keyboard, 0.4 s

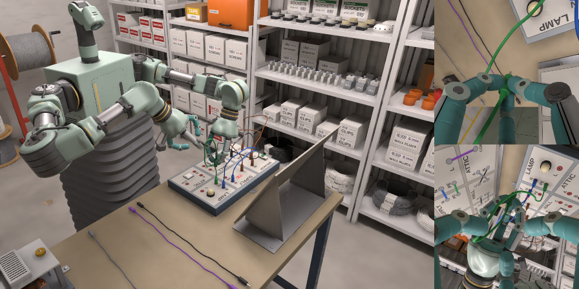R -73 518 896, 55 79 27, -51 7 86, 44, tips 0 -30 133, 26 15 133, -26 15 133. L -8 612 941, -27 91 -30, 57 40 71, 7, tips 0 10 145, 11 -5 146, -11 -5 146. Base. Camera 841, -1 50 86, 100 1 0

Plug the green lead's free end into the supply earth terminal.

R> a51 f73 s12 k18 q25 j3 L> d13 r38 w62 i2 q16 z2
